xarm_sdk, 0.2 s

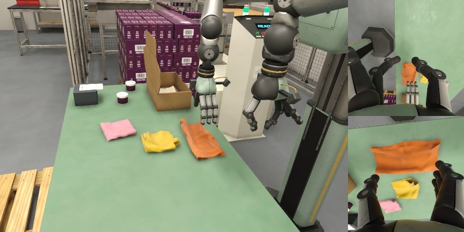R 529 -1 133, 0 0 -100, 0 100 0, 124, tips 0 -72 145, 23 70 147, 0 70 147, -23 70 147. L 475 297 240, -1 1 -100, 100 1 -1, 24, tips 0 22 145, 23 -103 129, 0 -20 147, -23 -102 129. Base. Camera 874 817 587, -24 -84 -48, -97 25 4
right.set_servo_cartesian([528.9, -0.6, 133.0, 179.8, -0.2, -179.7])
right.set_gripper_position(838)
right.move_thumb(0.0, -72.2, 145.1)
right.move_index(23.0, 70.1, 147.0)
right.move_middle(0.0, 69.9, 147.2)
right.move_ring(-23.0, 70.1, 147.0)
left.set_servo_cartesian([474.6, 296.6, 239.9, -179.6, -0.4, 90.7])
left.set_gripper_position(162)
left.move_thumb(0.0, 21.9, 145.1)
left.move_index(23.0, -102.9, 128.9)
left.move_middle(0.0, -19.9, 146.5)
left.move_ring(-23.0, -102.4, 129.1)
base.move(0.0, 0.0, 0.0)

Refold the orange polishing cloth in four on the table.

right.set_servo_cartesian([528.2, 0.3, 123.1, 179.8, -0.2, -179.7])
right.set_gripper_position(720)
right.move_thumb(0.0, -62.2, 145.2)
right.move_index(23.0, 60.2, 147.0)
right.move_middle(0.0, 59.9, 147.2)
right.move_ring(-23.0, 60.0, 147.0)
left.set_servo_cartesian([474.7, 296.4, 239.9, -179.6, -0.5, 90.7])
left.move_thumb(0.0, 22.2, 145.3)
left.move_index(23.0, -102.9, 129.0)
left.move_middle(0.0, -19.7, 146.6)
left.move_ring(-23.0, -102.7, 128.9)
base.move(-0.1, 0.0, 0.0)
